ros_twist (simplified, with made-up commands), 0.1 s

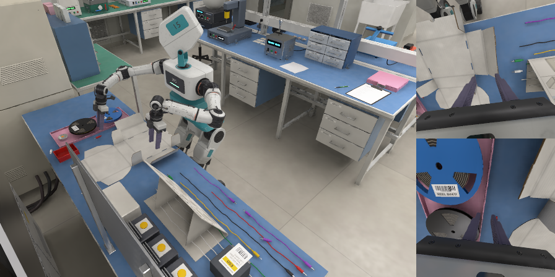R 601 -250 850, 28 0 -96, 0 100 0, 31. L 483 265 963, 14 -11 -98, 2 99 -10, 56. Base. Camera 1008 1333 1909, -51 -60 -62, -76 65 0

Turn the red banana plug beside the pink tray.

right_twist: {linear: {x: 0.082, y: 0.105, z: 0.015}, angular: {x: -0.02, y: 0.57, z: 0.00}}
right_gripper: {position: 0.036}
left_twist: {linear: {x: 0.000, y: 0.000, z: 0.000}, angular: {x: 0.00, y: 0.00, z: 0.00}}
left_gripper: {position: 0.056}
cmd_vel: {linear: {x: 0.000, y: 0.000}, angular: {z: 0.00}}
